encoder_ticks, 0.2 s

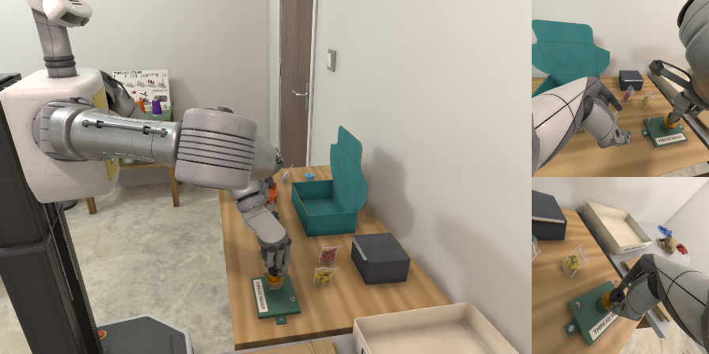R joints 79 73 -96 123 -122 93 -40, 473 -357 94, 0 1 -100, 37 -93 -1, 13, tips 15 30 134, 16 71 135, 7 48 69, -11 45 61. L joints 42 14 -65 126 9 -86 103, 471 -167 164, -3 -63 -78, -100 5 0, 28, tips 14 -20 134, 16 -82 135, 7 -47 81, -11 -43 71. Torso joints 722. Base. Camera 260 -990 636, 27 87 -42, 95 -30 -1
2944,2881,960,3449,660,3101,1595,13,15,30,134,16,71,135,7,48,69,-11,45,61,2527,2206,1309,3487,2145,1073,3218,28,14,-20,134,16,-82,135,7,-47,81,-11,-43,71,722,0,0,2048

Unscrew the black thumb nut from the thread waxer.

2952,2967,928,3529,520,2939,1352,0,16,51,128,20,49,128,7,48,68,-11,47,60,2527,2207,1309,3487,2145,1073,3218,28,13,-20,134,16,-82,135,7,-47,80,-11,-43,71,721,0,0,2048
